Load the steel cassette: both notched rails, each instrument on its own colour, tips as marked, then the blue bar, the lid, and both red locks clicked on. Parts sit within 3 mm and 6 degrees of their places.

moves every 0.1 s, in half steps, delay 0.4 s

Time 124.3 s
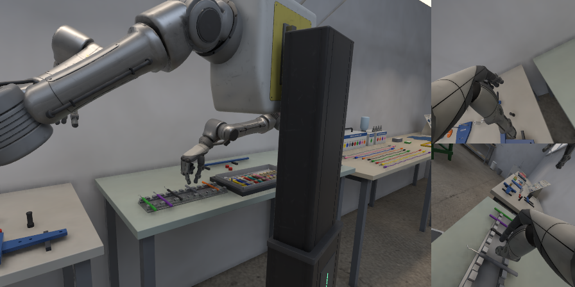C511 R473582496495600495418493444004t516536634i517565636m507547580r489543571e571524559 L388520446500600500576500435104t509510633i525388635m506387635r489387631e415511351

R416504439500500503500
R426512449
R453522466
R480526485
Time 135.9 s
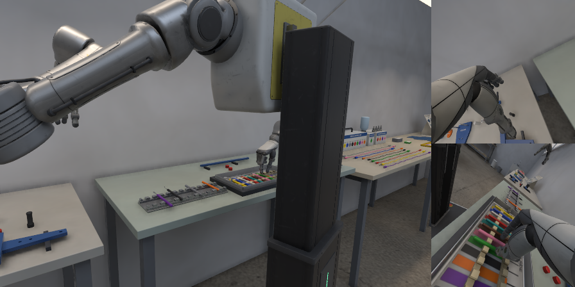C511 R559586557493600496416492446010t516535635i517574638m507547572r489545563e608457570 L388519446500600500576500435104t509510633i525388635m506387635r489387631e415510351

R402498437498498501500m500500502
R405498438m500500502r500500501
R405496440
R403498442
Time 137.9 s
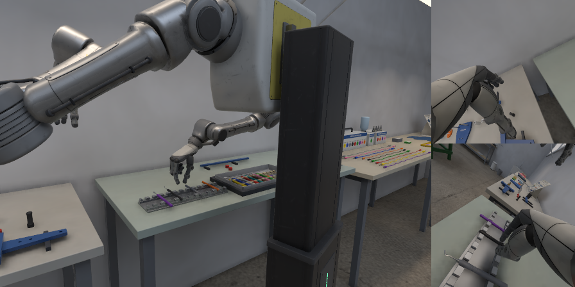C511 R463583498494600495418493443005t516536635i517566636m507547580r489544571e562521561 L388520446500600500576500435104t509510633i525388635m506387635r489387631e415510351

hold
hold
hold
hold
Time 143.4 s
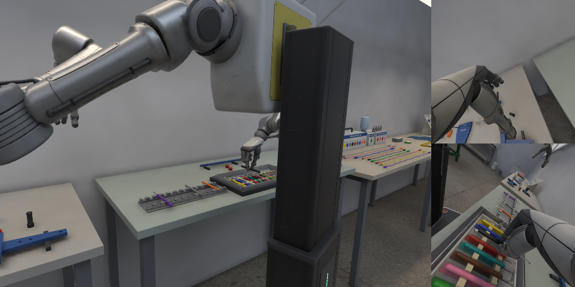C511 R542582548494600494417492444000t517540634i517562636m507548571r489545564e602455574 L388520446500600500576500435104t509510633i525388635m506387635r489387631e415510351

R536544520499500498500e500538503
R515538509
R503526500
R499512496
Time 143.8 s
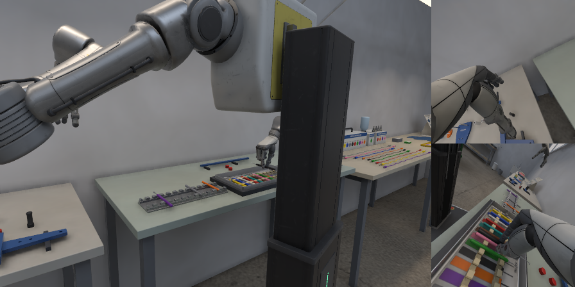C511 R561583559494600494417492445000t517540634i517562636m507548571r489545564e608452570 L388519446500600500576500435104t509510633i525388635m506387635r489387631e415510351

hold
hold
hold
hold
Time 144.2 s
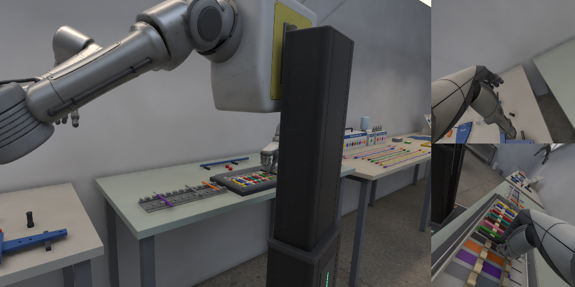C511 R566591562495600493417492445000t517540634i517562636m507548571r489545564e607460571 L388520446500600500576500435104t509510633i525388635m506387635r489387631e415510351

hold
hold
R500498497
R499498496
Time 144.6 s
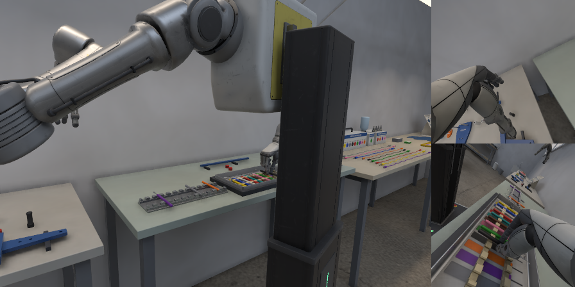C511 R566591562495600493417492445000t517540634i517562636m507548571r489545564e607460571 L388519446500600500576500435104t509510633i525388635m506387635r489387631e415510351

hold
hold
R500502497504500502500
R499508496507500502500
R501510494505498503500
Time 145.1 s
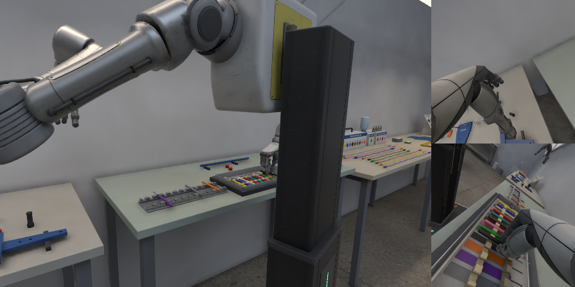C511 R566591562495600493417492445000t517540634i517562636m507548571r489545564e607460571 L388519446500600500576500435104t509510633i525388635m506387635r489387631e415510351

R499510496t500505499i501495499
R500506497501500502500t500502500i500498500
Rt500499500i500501500
hold
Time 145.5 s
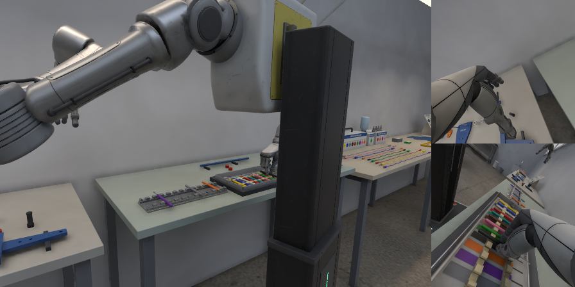C511 R565592562494600496417493444000t517540634i517562636m507548571r489545564e608460571 L388519446500600500576500435104t509510633i525388635m506387635r489387631e415510351

Ri500501499
Rt500499500i500501500
Rt499497500i499503500
hold
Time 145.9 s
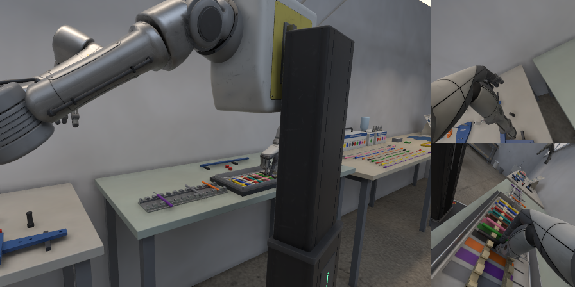C511 R565594561493600496417492444001t517539635i517563636m507548571r489545564e608462571 L388519446500600500576500435104t509510633i525388635m506387635r489387631e415510351

Ri500503500
hold
Ri499504500
hold
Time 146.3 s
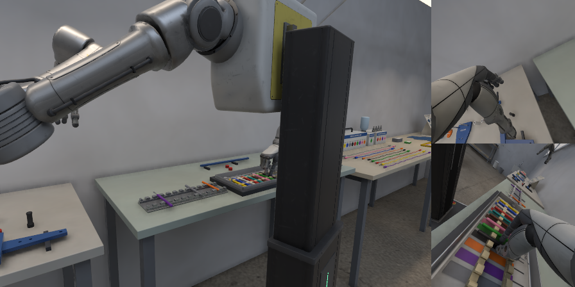C511 R565594561493600496417492444003t516537635i517564636m507548571r489545564e608462571 L388519446500600500576500435104t509510633i525388635m506387635r489387631e415510351

R502498499
Ri499504501
hold
hold
R500484497
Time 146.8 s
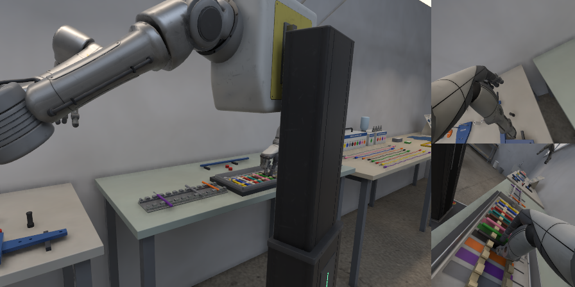C511 R566594561493600496417492444005t516536635i517565635m507548571r489545564e608462571 L388519446500600500576500435104t509510633i525388635m506387635r489387631e415510351

R498466497i499503501
R487446490502500499500i500500501m500500502r500500501
R471440479i500498500m500498504r500499504
R444456465502500496500i500497499m500498504r500499505
R419480452503500495500i500497499m500498504r500499505
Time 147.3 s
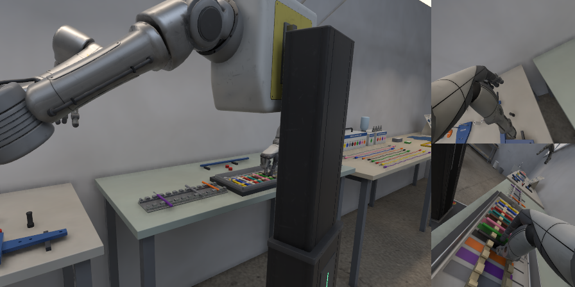C511 R566593562493600496417492444006t516536635i516568636m507548571r489545564e608461570 L388519446500600500576500435104t509510633i525388635m506387635r489387631e415510351

R404494446503498495500m500500502
R401496443503498495500i500499500m500500502r500500502
R401496443503500495500m500500502
R405498440503500495500m499500502
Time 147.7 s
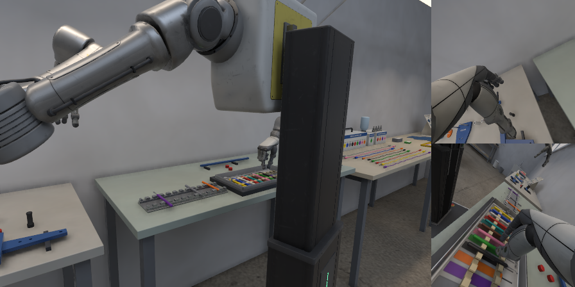C511 R560583558494600498417494444005t516536635i516567636m507546575r490544567e610453569 L388519446500600500576500435104t509510633i525388635m506387635r489387631e415510351

R405498440503500495500m499501502
R401498443503500495500
R400498444503500495500m500501501
R401498443505498496500m500501501
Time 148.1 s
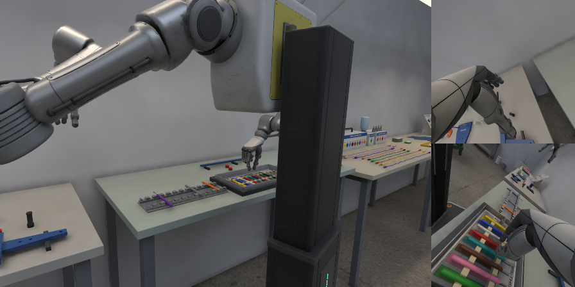C511 R540582547499600500418499443004t516535635i517566636m507546578r489543571e607460571 L388520446500600500576500435104t509510633i525388635m506387635r489387631e415510351

R401498443505498496500
R404498443503500495500
R409504447503500495500
R422514452
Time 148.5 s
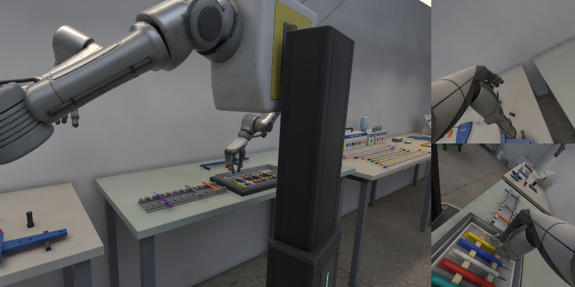C511 R520582535504600502418504443004t516535635i517565636m506546580r489543571e599474574 L388519446500600500576500435104t509510633i525388635m506387635r489387631e415510351

R450522468502500499500
R476526486
R495518497
R502508499
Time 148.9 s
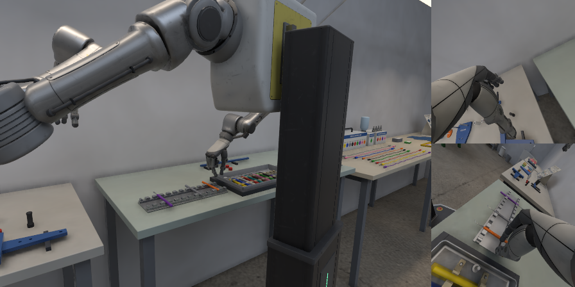C511 R500582524508600505418509443005t516535635i517565636m507547580r489543571e582489576 L388520446500600500576500435104t509510633i525388635m506387635r489387631e415510351

hold
R502500499
R502500499
hold
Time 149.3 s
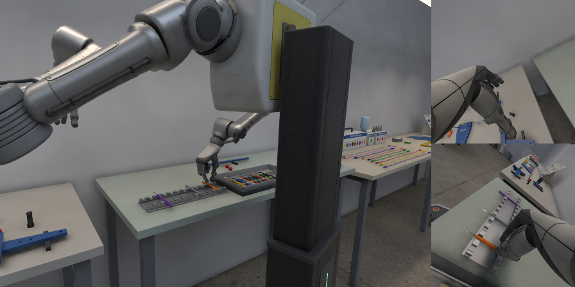C511 R493587519509599506419511443005t516535635i517565636m507547580r489543571e575497575 L388520446500600500576500435104t509510633i525388635m506387635r489387631e415510351

hold
hold
hold
R504500499
hold
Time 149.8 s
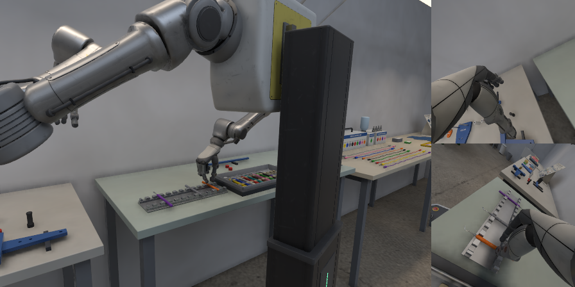C511 R493588519509599506419510443005t516535635i517565636m507547580r489543571e575498574 L388520446500600500576500435104t509510633i525388635m506387635r489387631e415510351

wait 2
R507510502
R509522505
R508530504
R506528501
R502518499
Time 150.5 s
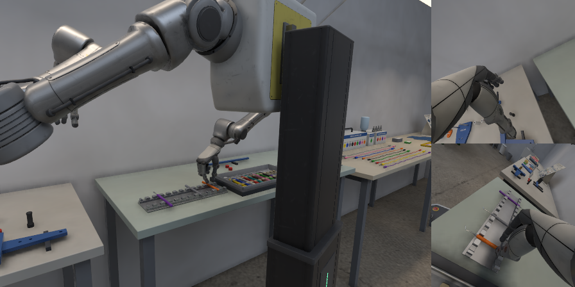C511 R493588519509599506419510443005t516535635i517565636m507547580r489543571e575498574 L388520446500600500576500435104t509510633i525388635m506387635r489387631e415510351

R502506499
hold
Rt500503500i500498500
Rt501506500i501495500
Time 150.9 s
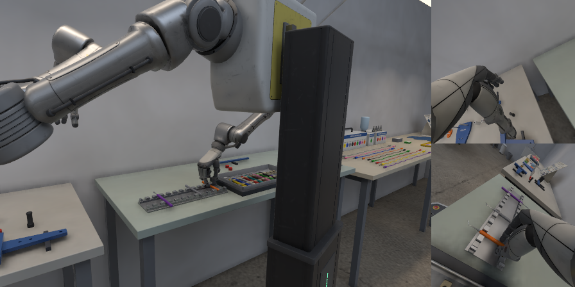C511 R494593520509599506419510443005t516535635i517565636m507547580r489543571e576500573 L388520446500600500576500435104t509510633i525388635m506387635r489387631e415510351

Rt501506500i501494500
Rt501506500i500499500
Rt500502499i500496499
Rt501506498i501492498m500500498r500500499
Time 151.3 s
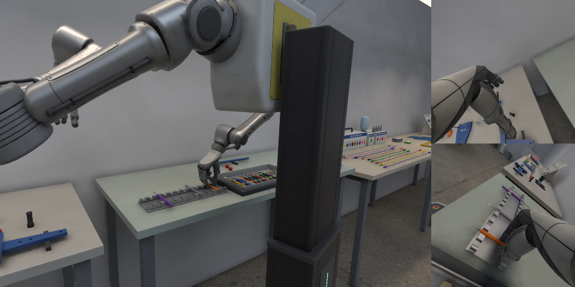C511 R494594520509599506419510443003t516537635i517565636m507547580r489543571e576501573 L388520446500600500576500435104t509510633i525388635m506387635r489387631e415510351

Rt501506497i502490497m500500496r500500497
Rt500506498
Rt500506498i501492497m500500497r500500497
Rt500506498m500500497r500500497
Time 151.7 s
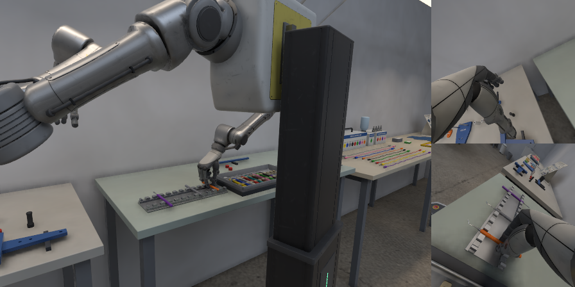C511 R494594520509599506419510443000t517541635i517564636m506547580r489543571e576501573 L388520446500600500576500435104t509510633i525388635m506387635r489387631e415510351

Rt500506498m500500497
R503496500t500506499m500500497r500501498
R503482500
R503464500
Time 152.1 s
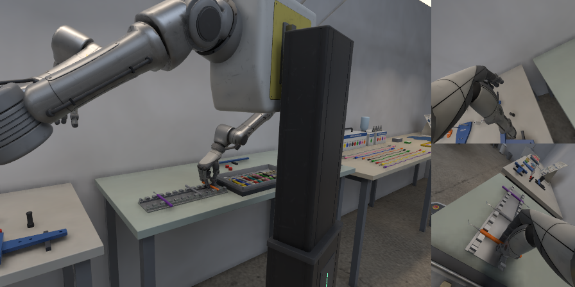C511 R494594520509599506419510443000t517541634i517563636m507547576r490543567e576501573 L388520446500600500576500435104t509510633i525388635m506387635r489387631e415510351

R510444503500508500500t500506498m500500499r500501499
R518438506500518500500
R532454515500536500500
R544480524500550500500
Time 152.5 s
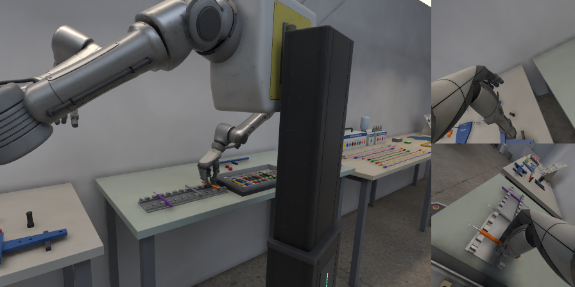C511 R494592521509599506419510443000t517541635i517563636m507548573r489544565e576500573 L388520446500600500576500435104t509510633i525388635m506387635r489387631e415510351

R552496528500556500500
R552500528500558500500
R552500528500560500500
R551502529500560500500e571510457
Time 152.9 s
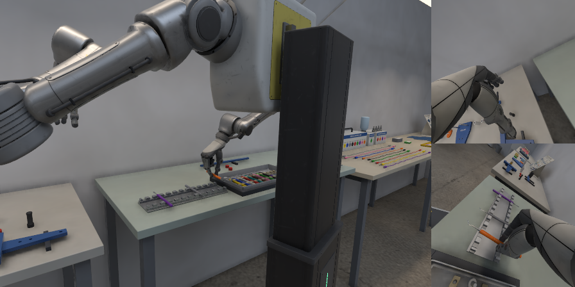C511 R498582523510599504410510458000t517541635i517563636m507548572r489545564e584496573 L388520446500600500576500435104t509510633i525388635m506387635r489387631e415510351

R551502529500558500500e563506458
R552502528500558500500e559508456
R554500526501560502500e558508454
R554500526503560500500
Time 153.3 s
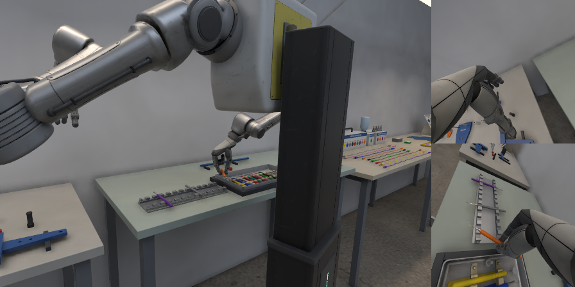C511 R509581529511599499401511498000t517541635i517563636m507548572r489545564e602499565 L388519446500600500576500435104t509510633i525388635m506387635r489387631e415510351

R552500528502560499500
R552502528500560500500
R551502526500558500500
R551502526502558499500
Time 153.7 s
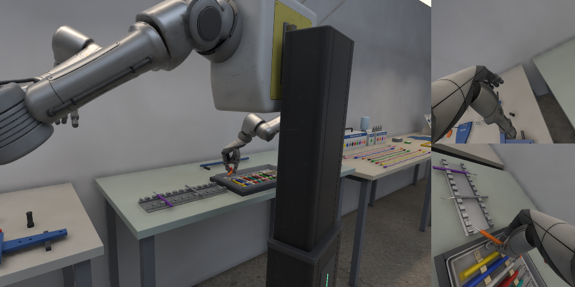C511 R519582535509599494408510539000t517541635i517563636m507548572r489545564e615499556 L388520446500600500576500435104t509510633i525388635m506387635r489387631e415510351

R552500528502560499500e527508466
R554500526501560502500e525506467
R554502526501560502500t500507498m500500499e522508467
R554502526502558499500
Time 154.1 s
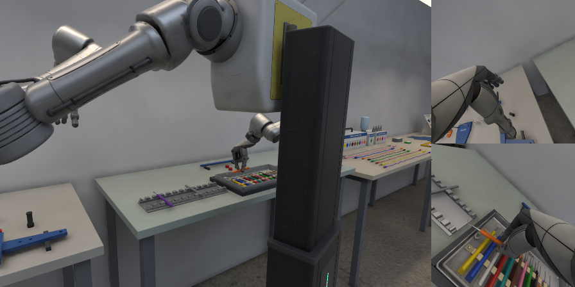C511 R529582540506599490432511572000t517541635i517563636m507548572r489545564e625500548 L388520446500600500576500435104t509510633i525388635m506387635r489387631e415510351

R554500526502558499500t500507498
R553502525502560499500t500507498
R553502525502560499500t500507498e511518471
R553500525500560500500t500507498e509514475
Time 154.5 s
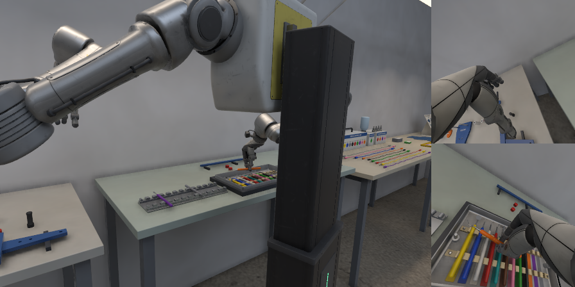C511 R539582546500599489467511594000t517541635i517563636m507548572r489545564e630501541 L388519446500600500576500435104t509510633i525388635m506387635r489387631e415510351

R554500526500560500500t500507498e509514475
R554502526502560499500t500507498e506520472
R553502525502558499500t500507498e503522472
R553500525502558499500t500507498e502522473
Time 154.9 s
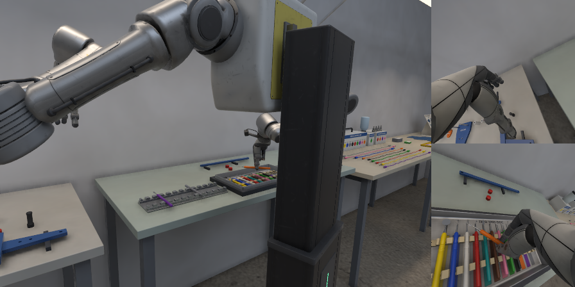C511 R550582552496599490508511599000t517541635i517563636m507548572r489545564e634503535 L388520446500600500576500435104t509510633i525388635m506387635r489387631e415510351

R553500525500560500500t500507498e500522474
R550504524500558500500t500507498e499524476
R543520519502550499500t500507498e493530475
R534538514500538497500t500507498
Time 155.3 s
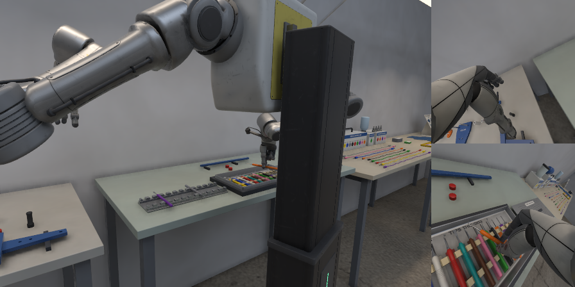C511 R560582558491599492547511587000t517541635i517563636m507548572r489545564e636505529 L388519446500600500576500435104t509510633i525388635m506387635r489387631e415510351

R519542508500522497500t500507498
R508538504t500507498
R502524499t500507498
R503510498t500507498
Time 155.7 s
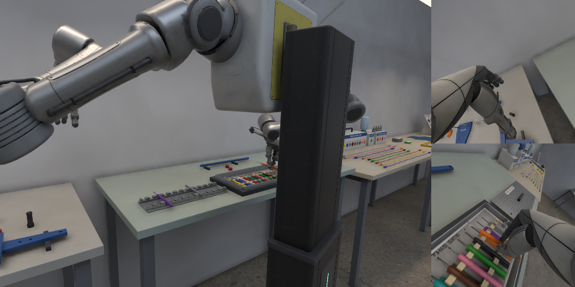C511 R569584563489599496576511564000t517541635i517563636m507548572r489545564e637509524 L388519446500600500576500435104t509510633i525388635m506387635r489387631e415510351

Rt500507498
R502500499t500507498
Rt499507498i501493498
Rt499507498
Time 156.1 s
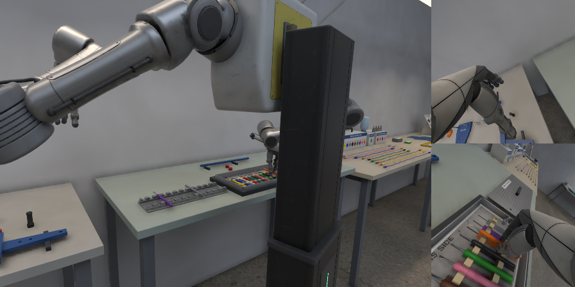C511 R570591564490599497580510559000t517541635i517563636m507548572r489545564e635514522 L388520446500600500576500435104t509510633i525388635m506387635r489387631e415510351

Rt499507498
Rt499507498
R500498497t499507498
Rt499507498
Rt499507498
Rt499507498
Rt499507498
Rt499507498
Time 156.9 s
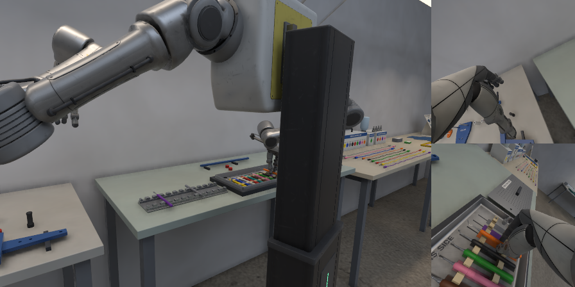C511 R570591564490599497580510559000t517541635i517563636m507548572r489545564e635514521 L388519446500600500576500435104t509510633i525388635m506387635r489387631e415510351

R500502500498502501500t499507498
R500506503496502498500t499507498
R500508503495502497500t499507498
R500510503t499507498
R500510500499502498500t500504499i501496499
Rt500499500i500499500
R503500498i500501500
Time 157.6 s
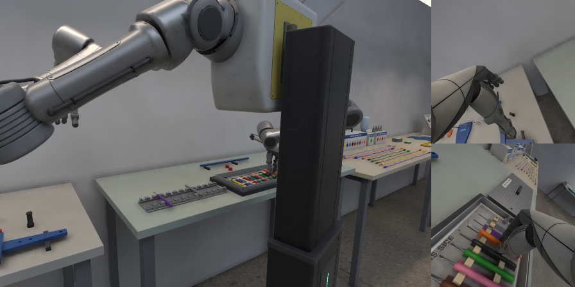C511 R570592564490599495581511558000t517541635i517563636m507548572r489545564e634515522 L388519446500600500576500435104t509510633i525388635m506387635r489387631e415510351

hold
Rt500498500i500501499
hold
Rt499495500i499503500
